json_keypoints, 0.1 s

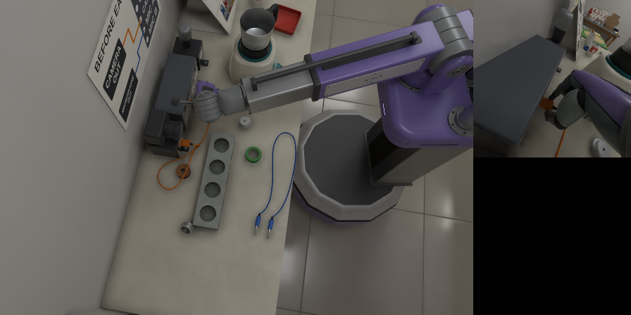R 711 34 59, 27 -1 -96, -17 -98 -4, 4, tips 10 30 121, 16 64 122, 7 33 70, -8 29 64, -18 31 56. Base. Camera 604 600 1169, -2 -32 -95, -100 1 2
{"arm": {"points": [678.7, 35.3, 174.7, 713.3, 45.7, 59.7, 709.3, 22.3, 58.8], "thumb": [10.2, 29.7, 121.2], "index": [15.6, 64.2, 122.4], "middle": [6.8, 32.6, 69.8], "ring": [-8.0, 28.7, 64.0], "little": [-17.9, 31.3, 56.2]}, "base": [0.0, 0.0, 0.000]}

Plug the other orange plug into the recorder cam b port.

{"arm": {"points": [678.4, 35.3, 174.8, 713.6, 48.7, 59.9, 708.5, 19.4, 58.8], "thumb": [11.2, 24.7, 121.2], "index": [14.7, 69.2, 123.4], "middle": [6.8, 32.6, 72.8], "ring": [-8.0, 28.7, 67.0], "little": [-16.9, 30.3, 60.2]}, "base": [-0.2, -0.1, 0.000]}
